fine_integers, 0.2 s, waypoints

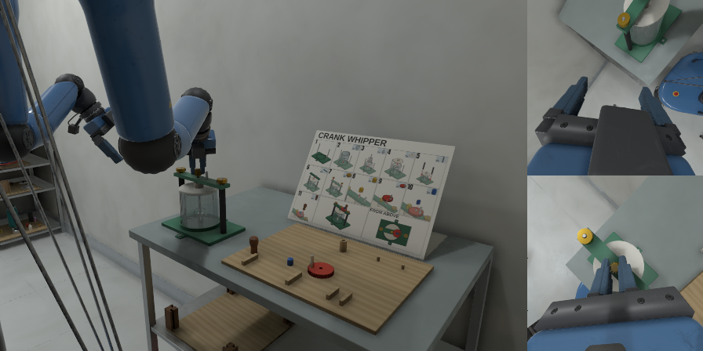R 488 116 182, 30 40 -87, 80 -60 0, 16. L 393 328 226, 50 -30 -81, -83 -44 -35, 94. Base. Camera -197 -711 453, 74 62 -27, 65 -76 0
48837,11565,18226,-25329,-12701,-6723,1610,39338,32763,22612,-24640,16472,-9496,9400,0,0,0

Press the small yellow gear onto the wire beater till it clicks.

48850,11598,17815,-25354,-12696,-6601,29,39331,32752,22574,-24637,16478,-9455,9400,-20,15,-1
